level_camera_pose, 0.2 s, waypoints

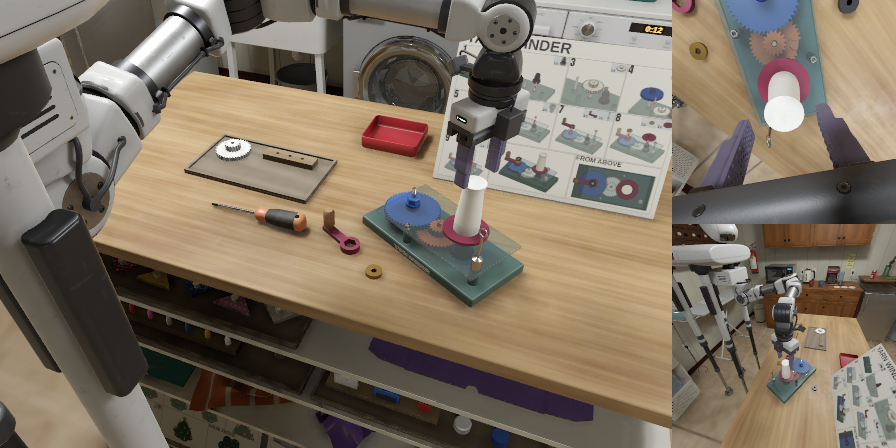R 206 455 662, 0 100 1, 80 -1 60, 58. Base. Camera 1470, -1 64 77, 100 1 0
R552614415500600501580499560058 B500500500

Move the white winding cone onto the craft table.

R551621416500600501580499560054
